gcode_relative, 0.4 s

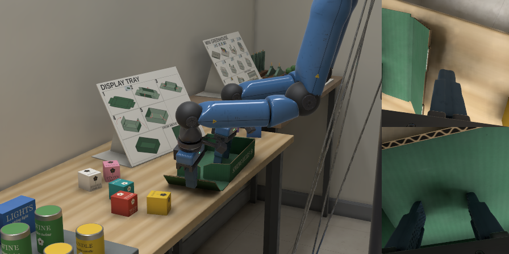R 435 35 17, 15 -1 -99, 7 100 0, 59. L 434 358 45, 6 -25 -97, 8 97 -25, 0. Base. Camera -61 1821 653, 31 -91 -27, -95 -32 0

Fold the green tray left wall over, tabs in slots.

T1 G91 G1 X0.0 Y0.0 Z0.0 A0.0 B0.0 C0.0 S59.7
T2 G91 G1 X-2.4 Y-41.9 Z-20.8 A-8.5 B0.5 C-0.5 S0.0
